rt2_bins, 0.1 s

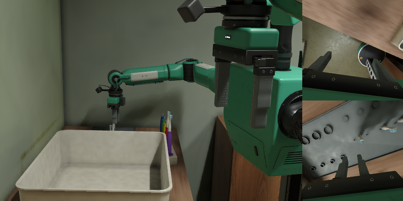R 451 -693 112, -1 1 -100, -43 -90 0, 25. L 432 488 473, 0 0 -100, 0 -100 0, 110. Base. Camera 685 968 606, -23 -95 -23, -97 23 2

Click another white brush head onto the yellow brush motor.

0 132 118 124 128 129 125 197 128 128 128 128 128 128 0 128 128 128
